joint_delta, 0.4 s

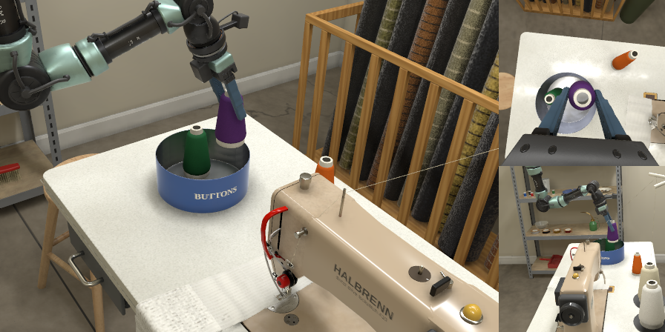R joints -142 8 104 115 -4 -91 170, 352 274 201, 26 27 -93, 71 -70 0, 48. Torso joints 777. Camera 509 -730 758, -9 82 -56, 99 15 5

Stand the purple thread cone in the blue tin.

R450585594537454504417490
